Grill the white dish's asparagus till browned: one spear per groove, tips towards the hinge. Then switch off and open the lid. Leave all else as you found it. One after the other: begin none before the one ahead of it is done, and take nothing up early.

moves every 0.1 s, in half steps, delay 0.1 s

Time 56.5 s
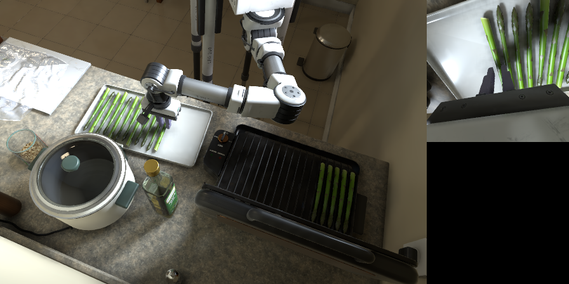C560 R462708385500600500405500531016e551658370

R502510499
R502510499
R502510501
hold
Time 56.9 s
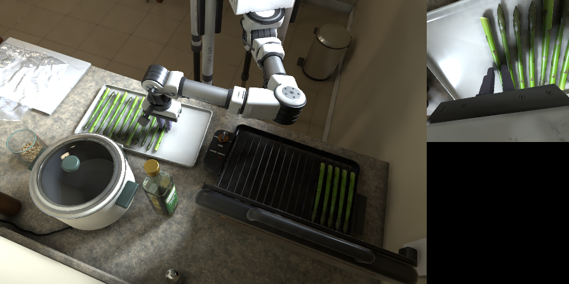C560 R462710384500600500405500531016e552659369

R500502500
hold
R500500500500500500497
R500500500
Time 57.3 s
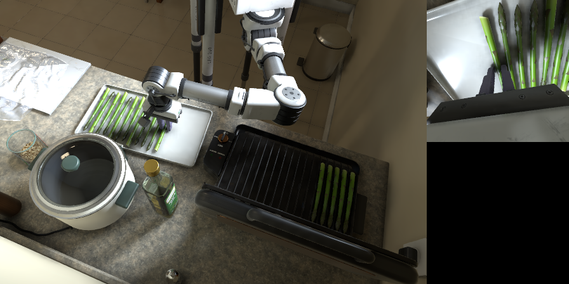C560 R462710384500600500405500531016e552660369

hold
R500500500500500500497
hold
R500500500500500500497
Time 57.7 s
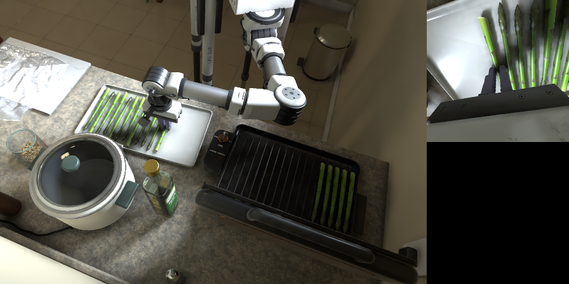C560 R462710384500600500405500531010e552660369

hold
hold
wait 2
R505472497
R515442492500498500500
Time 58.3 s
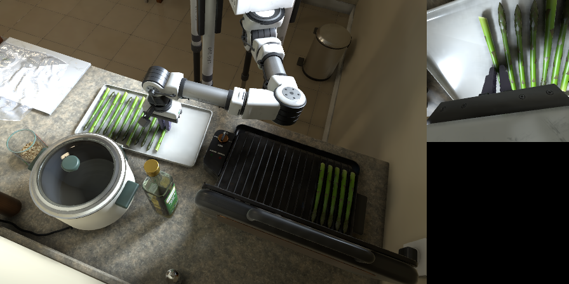C560 R462709384500600500405500531009e552659370

R540414478500482500500
R564408465499462502500
R585418452499436502500
R592438448499416502500
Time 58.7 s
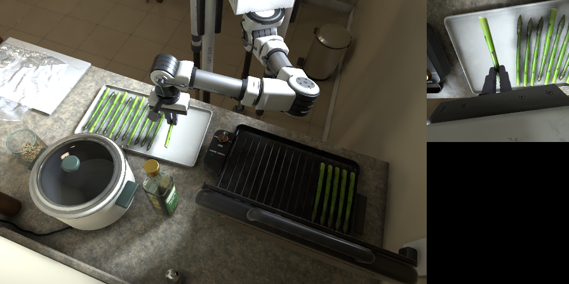C560 R474692378499600499400499507009e563650373

R595460444500406500500
R600476442500404500500
R603490440499404502500
R603498440499402502500
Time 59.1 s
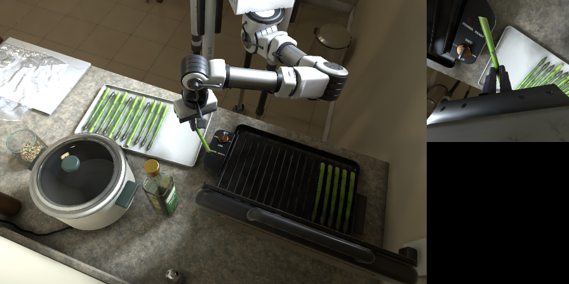C560 R493686366499600499417498444009e582645382

R603500440499402502500
R603500438499404502500
R603500438499404502500
R603500440499404502500
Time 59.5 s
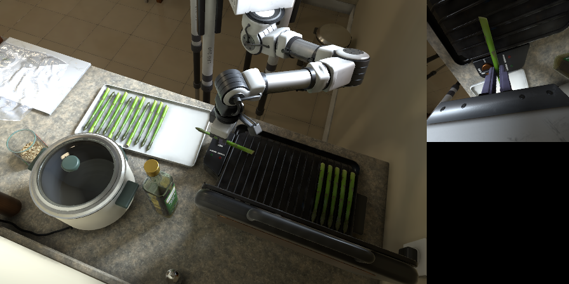C560 R516686352499600498478498402009e596642392

R603500440499404504500
R605500439499404504500
R605500439499404504500
R603500440499404504500
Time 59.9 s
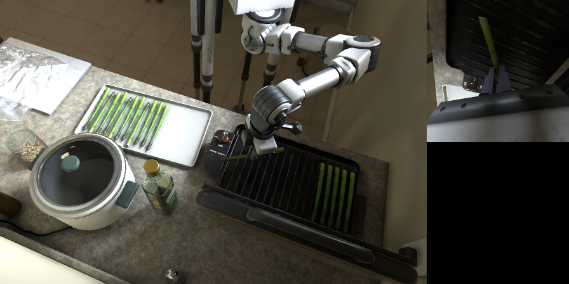C560 R534686342498600497536498407009e605640401

R603500440499404504500e523504521
R605500439501406504500e522524511
R608504438501416504500e517526505
R608508438499434502500e512518503
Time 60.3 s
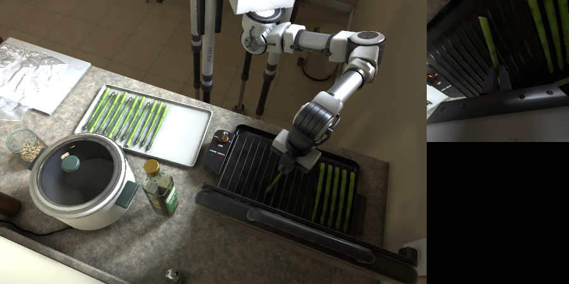C560 R555687329497600496585500447009e609643404

R592514448500460500500
R567518461500482500500
R535516479
hold
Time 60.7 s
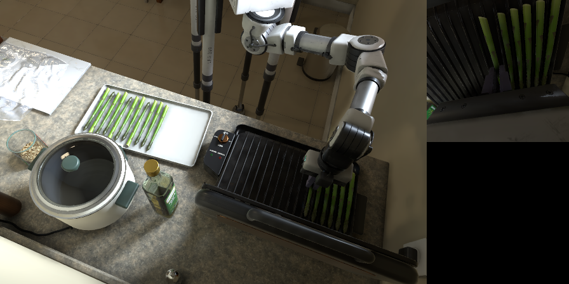C560 R570690321497600496593501464009e610645404

hold
hold
hold
R500502500
R499506502
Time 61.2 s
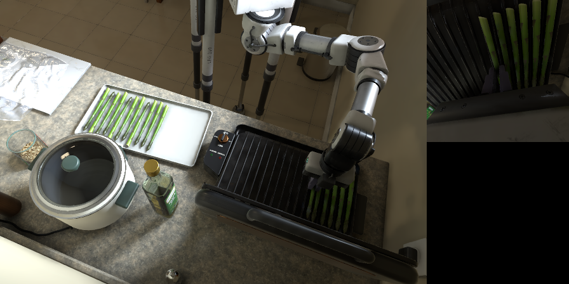C560 R570690321498600496593500464009e610645404

R501512502
R501514502
R501512502
R499512502
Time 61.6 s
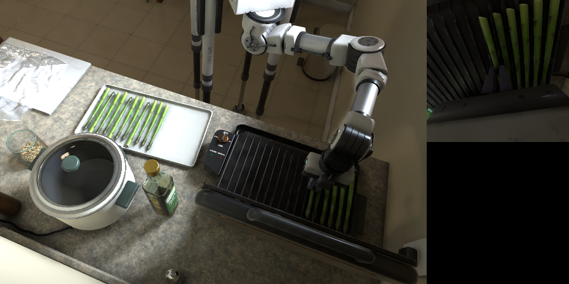C560 R570692321498600496593500463009e611646404

R500512500
R500512500
R502508501500502500504
R502504501
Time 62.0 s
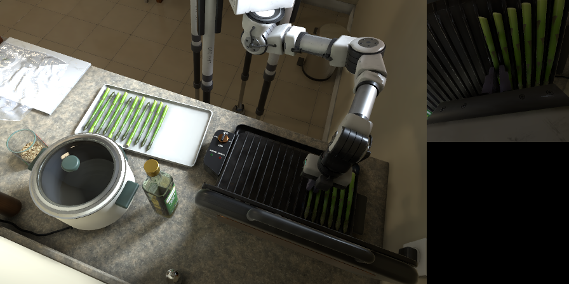C560 R570694321498600496593501463009e612648405

hold
hold
hold
hold
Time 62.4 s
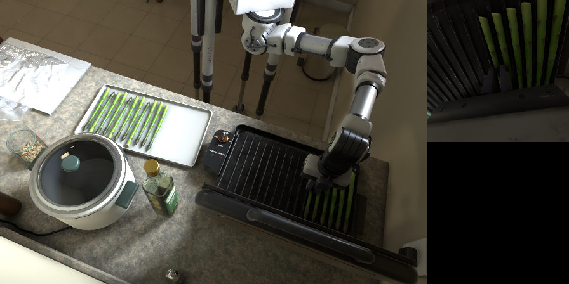C560 R570695321498600496593501463013e612648405

hold
hold
R488478507
R468460516
R432462534
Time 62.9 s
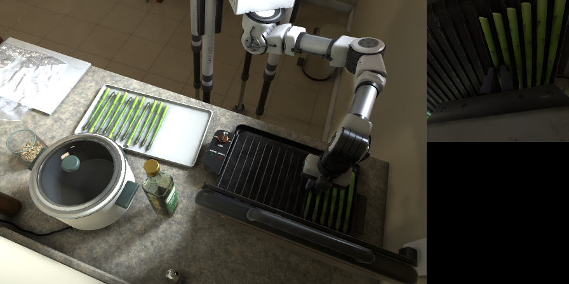C560 R569692322498600496593500463013e611645405

R402482551500498500500
R383494560
R380500563502496501503
R377500564e473500469
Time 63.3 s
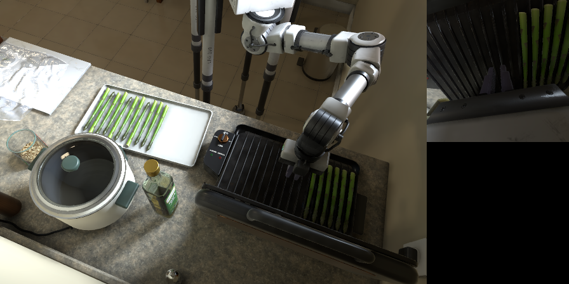C560 R549688332498600495593500464013e608641404

R379500565504496501500e468510459
R380502563e460502459
R380502563502496499500e449484462
R377500564e442490456
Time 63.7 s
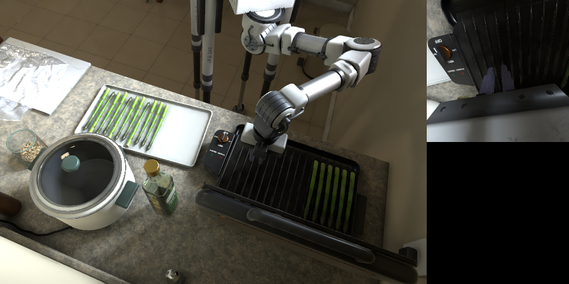C560 R523688347499600497594500466016e600640396

R379500565502496501500e435506446
R379504565e430508446
R380508563504496501500e420496452
R380516563e412500452
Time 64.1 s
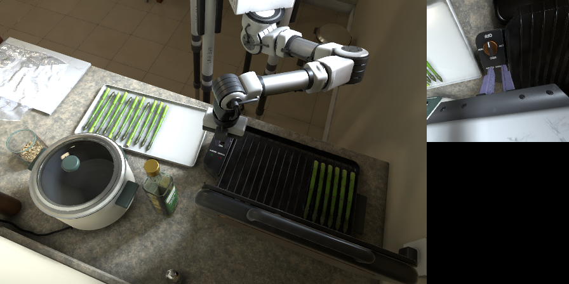C560 R498689360499600498595500468016e586640386

R382526562502496501500e407524446
R387540561502498501500e404528451
R389548559502498501500e399516462
R390550558502498501500e394508471
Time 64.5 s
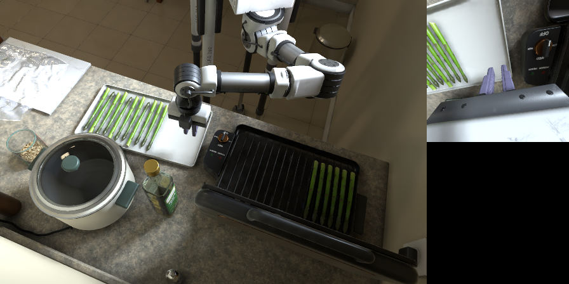C560 R476696372500600499595500470016e566644376

R392548556e397512476
R411542547500498500500
R434532535
R463516519
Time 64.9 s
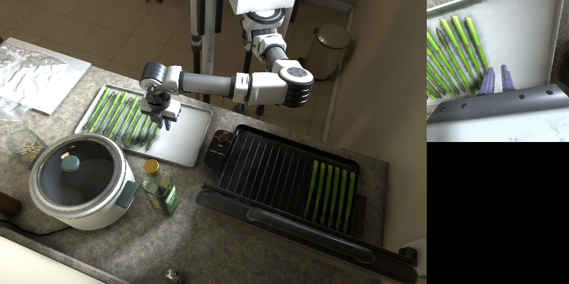C560 R459704381501600500596499471016e548645373

R485506508
hold
hold
hold
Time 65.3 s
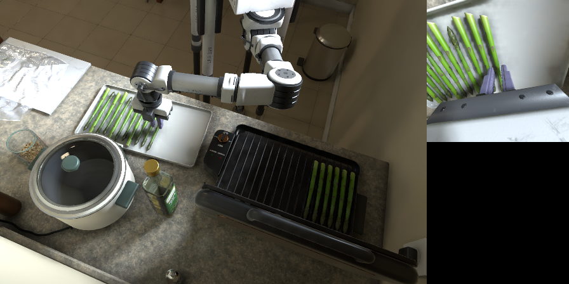C560 R456705383500600500596500471016e546646373

hold
R502502501
R501506502
R503508505
R502510507
R501510504
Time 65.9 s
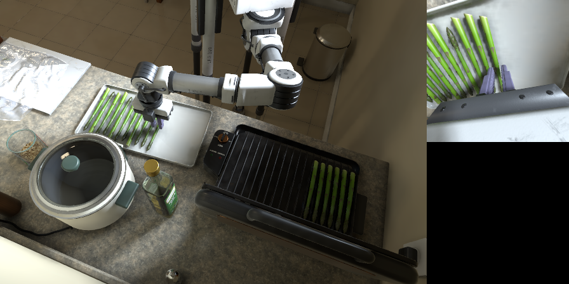C560 R456706384500600500596500471016e546646373

R499512502
R500510500
R502510501
R502510501
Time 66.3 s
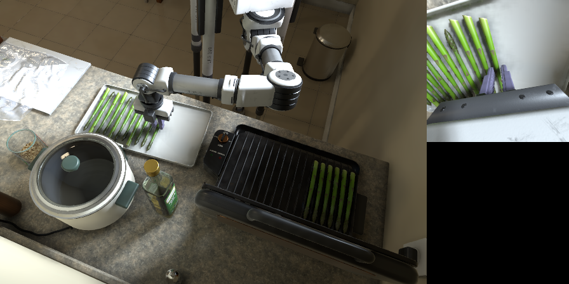C560 R456708384500600500596500471016e546647372

R500512500
R500508500
hold
R500500500
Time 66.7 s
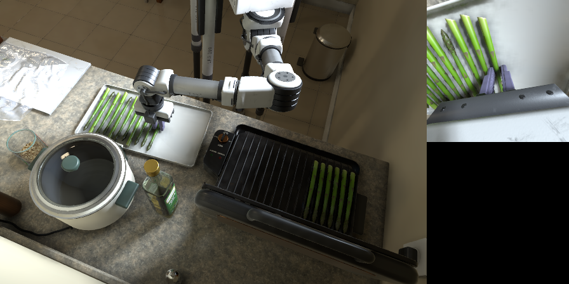C560 R456710384500600500596500471016e546648372

R500500500500502500497
hold
hold
R500500500500500500497
hold
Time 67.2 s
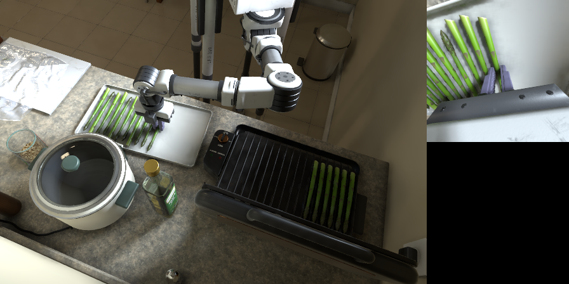C560 R456710384500600500596500471011e546648372

R500500500500500500497
hold
hold
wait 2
R512474495
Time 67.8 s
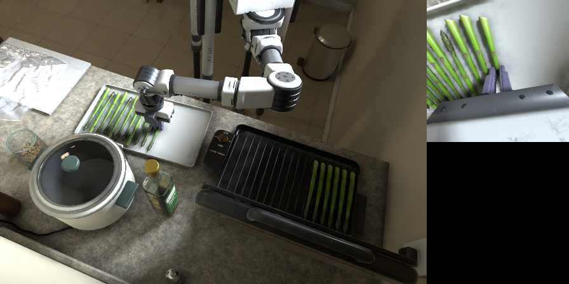C560 R456710384500600500596500471009e546648372

R529446486
R564434465
R595440446
R615446435500502500500
